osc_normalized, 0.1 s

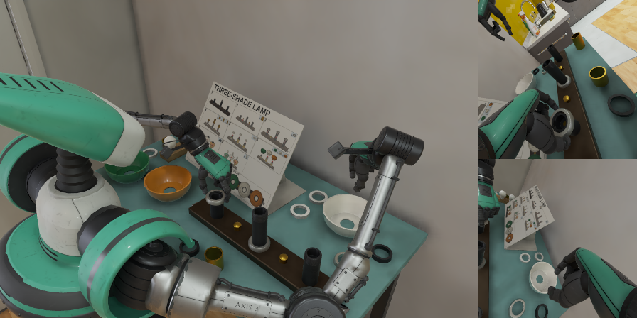R 540 -333 271, 10 11 -99, 70 70 15, 15, tips 15 26 124, 16 68 126, 7 44 74, -10 40 66, -21 39 59. L 412 10 104, 0 0 -100, -26 96 0, 37, tips 15 -11 124, 15 -81 126, 6 -44 67, -10 -42 60, -21 -40 54. Base. Camera -140 -652 823, 57 59 -57, 71 -70 -1

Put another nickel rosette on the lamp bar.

[0.000, 0.000, 0.000, 0.000, 0.000, 0.000, 0.69, 0.000, 0.000, 0.000, 0.000, 0.000, 0.000, 0.000, 0.000, 0.000, 0.000, 0.000, 0.000, 0.000, 0.000, 0.000, 0.002, -0.003, -0.014, -0.021, 0.079, -0.001, 0.54, 0.000, 0.000, 0.000, 0.000, 0.000, 0.000, 0.000, 0.000, 0.000, 0.000, 0.000, 0.000, 0.000, 0.000, 0.000, 0.000, 0.000, 0.000]
